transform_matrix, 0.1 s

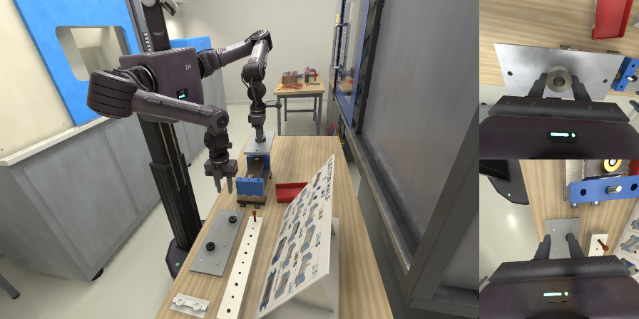R 389 -187 119, 0 0 -100, 97 24 0, 34. L 409 115 201, 1 0 -100, 25 -97 0, 50. Base. Camera 806 -739 624, -45 75 -49, 88 47 -10
right matrix: -0.243 0.970 0.000 0.389 0.970 0.243 -0.004 -0.187 -0.003 -0.001 -1.000 0.119; gripper: 0.034
left matrix: 0.968 0.250 0.007 0.409 0.250 -0.968 0.001 0.115 0.007 0.001 -1.000 0.201; gripper: 0.050
base: 0.000 0.000 0.000

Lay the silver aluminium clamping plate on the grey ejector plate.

right matrix: -0.243 0.970 0.000 0.389 0.970 0.243 -0.003 -0.188 -0.003 -0.001 -1.000 0.119
left matrix: 0.969 0.246 0.009 0.403 0.246 -0.969 0.000 0.090 0.008 0.002 -1.000 0.201; gripper: 0.040
